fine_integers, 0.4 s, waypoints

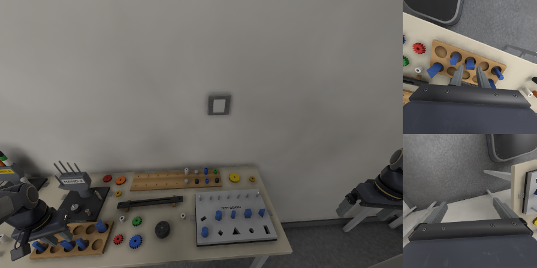R 268 -526 153, 0 0 -100, 19 98 0, 110. L 314 415 74, 0 0 -100, -23 97 0, 31. Base. Camera 58 -9 658, 79 -7 -60, -9 -100 0
26754,-52621,15296,3068,31260,36,11000,31444,41534,7416,-3624,31161,-9,3086,0,0,0

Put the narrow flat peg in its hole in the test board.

26759,-52615,15301,3068,31262,35,11000,31441,41653,4915,-3520,31169,68,0,-16,13,-1
